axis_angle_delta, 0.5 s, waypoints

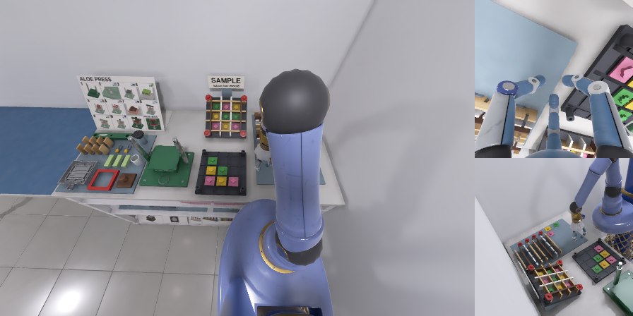R 406 43 76, 0 0 -100, 9 100 0, 33, tips 0 -24 147, 21 12 147, -21 12 147. Base. Head 1 57. Camera 10 153 735, 54 1 -84, 2 -100 0

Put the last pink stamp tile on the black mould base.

position: 9.0 -17.8 -0.1; rotation: -0.02 0.00 1.00 26.0; gripper: 3.2; thumb: 0.0 0.0 0.0; index: 0.0 0.0 0.0; middle: 0.0 0.0 0.0
base: 0.0 0.0 0.0
